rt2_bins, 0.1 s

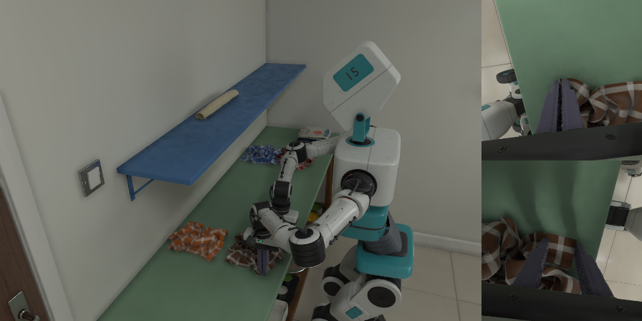R 326 167 15, 5 0 -100, -100 0 -5, 42. L 336 321 14, -1 0 -100, 100 0 -1, 3. Base. Camera -15 1346 999, 34 -83 -44, -93 -36 -4

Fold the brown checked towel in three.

0 129 128 128 128 129 128 171 128 128 128 128 128 128 244 128 128 128
